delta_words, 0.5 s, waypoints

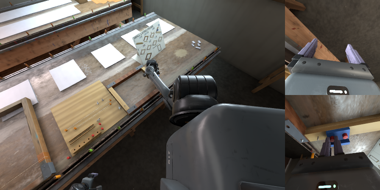R 125 799 667, 27 94 22, -64 1 76, 14. L -317 870 -157, 0 100 0, -12 0 -99, 94. Base. Head -83 60. Camera 1654, 0 87 50, 100 0 0

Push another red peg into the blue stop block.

R down 5 tipaway 0 open 10 L right 0 B500500500
